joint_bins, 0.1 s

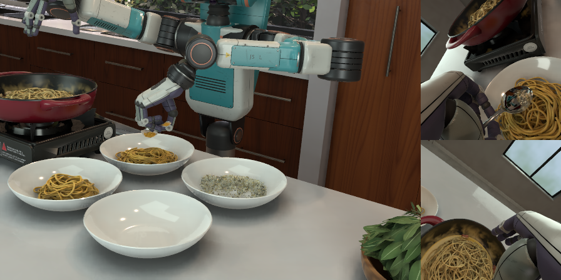R joints 114 36 -72 97 73 -103 65, 560 -129 306, 0 0 -100, 99 -17 0, 93, tips 15 -10 122, 21 103 119, 4 105 123, -13 105 119, -28 101 98. L joints 107 58 -97 111 95 -55 1, 520 151 102, 1 3 -100, -61 79 2, 0, tips 18 -32 105, 20 -49 107, 6 -31 89, -8 -32 100, -18 -32 71. Torso joints 353. Camera 1412 923 490, -78 -53 -32, -58 81 5

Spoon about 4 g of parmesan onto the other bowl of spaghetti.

128 128 128 128 128 128 128 255 128 128 128 128 128 128 128 128 128 128 128 128 128 128 128 126 133 130 137 117 138 118 0 128 128 128 128 128 128 128 128 128 128 128 128 128 128 128 128
